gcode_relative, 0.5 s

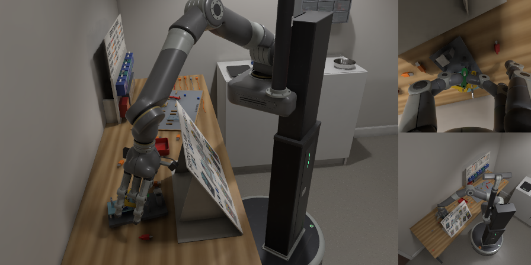R 135 688 946, 14 6 -99, -30 95 1, 5, tips 0 -16 159, 30 97 176, 0 13 160, -30 96 176. Base. Camera -486 1220 1611, 52 -70 -50, -81 -58 -4

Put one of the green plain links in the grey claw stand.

G91 G1 X-0.3 Y0.2 Z-8.7 A0.1 B-0.1 C-0.2 S0.0
